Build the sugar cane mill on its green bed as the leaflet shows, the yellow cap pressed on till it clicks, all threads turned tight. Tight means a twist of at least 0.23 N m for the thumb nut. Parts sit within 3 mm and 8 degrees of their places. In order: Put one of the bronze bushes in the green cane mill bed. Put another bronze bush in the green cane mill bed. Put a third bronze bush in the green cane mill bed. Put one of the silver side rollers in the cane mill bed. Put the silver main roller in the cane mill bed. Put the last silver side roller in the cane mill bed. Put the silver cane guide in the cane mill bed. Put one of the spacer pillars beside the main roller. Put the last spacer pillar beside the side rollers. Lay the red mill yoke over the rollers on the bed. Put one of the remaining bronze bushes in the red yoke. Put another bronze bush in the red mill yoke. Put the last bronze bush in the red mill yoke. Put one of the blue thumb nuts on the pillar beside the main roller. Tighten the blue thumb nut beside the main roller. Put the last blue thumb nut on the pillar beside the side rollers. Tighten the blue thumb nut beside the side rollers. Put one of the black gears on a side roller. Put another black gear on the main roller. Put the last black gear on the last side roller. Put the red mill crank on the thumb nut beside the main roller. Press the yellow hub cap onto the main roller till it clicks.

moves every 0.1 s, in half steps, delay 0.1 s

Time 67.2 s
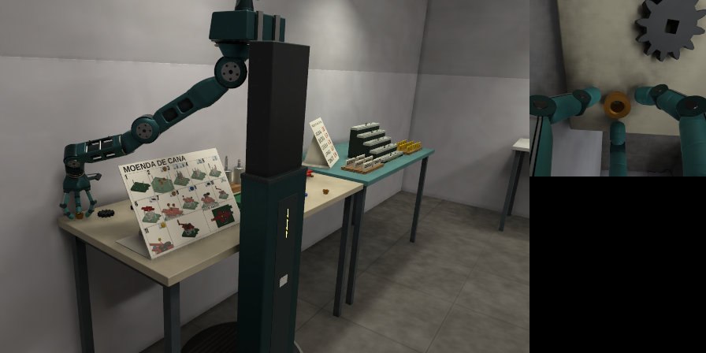C515 R335632595501600500547499412043t500470652i526515652m474515652e404549586

hold
hold
R500500500500498500500t500502500i499499500m502499500
Rt500508500i494496500m507496500
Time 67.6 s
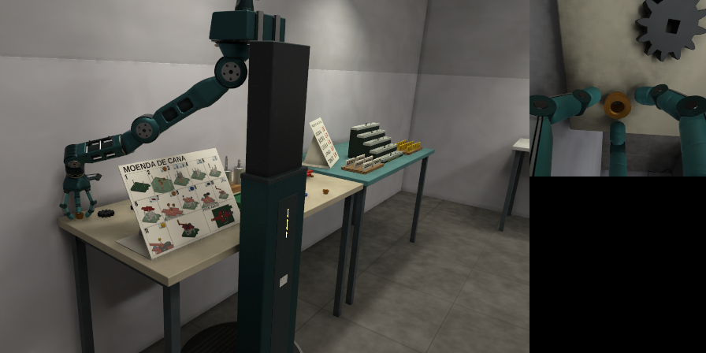C515 R335632595500600500547499412043t500470652i526515652m474515652e404549586

R502500501t500512500i491495500m510494500
Rt500502499i497498499m504498499
Rt500512495i484491493m516491492
Rt500521489i473485484m527485483
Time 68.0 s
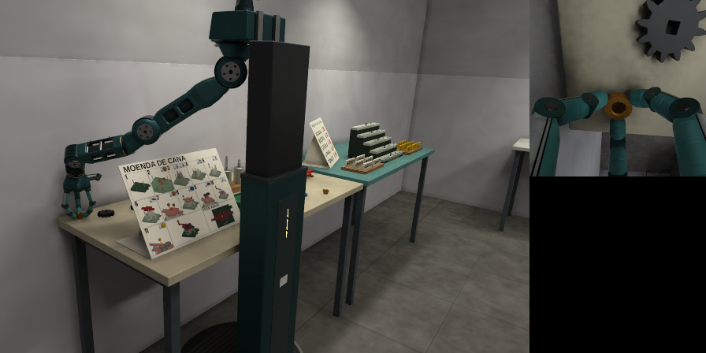C515 R335632596500600500547499412027t500478652i520511652m481511652e404550586

Rt500527486i468482478m532482478
Rm531482478
R500492500t500526485i469482477m531482477
R500482500502500501500i468481476m532481476
